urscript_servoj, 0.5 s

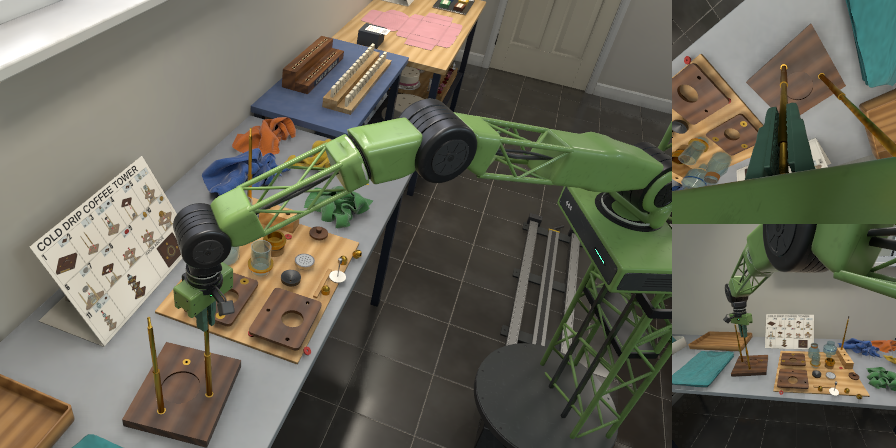R joints -19 70 43 0 67 59, 1108 354 255, 0 0 -100, 64 77 0, 9. Torso joints 816. Base. Camera 999 1159 1189, -12 -77 -63, -99 7 10
servoj([-0.3258, 1.2171, 0.7488, -0.0025, 1.1734, 1.0233])
rq_move(233)
set_torso([0.816])
set_base([0.000, 0.000, 0.0000])

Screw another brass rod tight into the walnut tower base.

servoj([-0.3243, 1.2150, 0.7534, 0.0068, 1.1729, 1.8378])
rq_move(254)
set_base([0.000, 0.000, 0.0002])
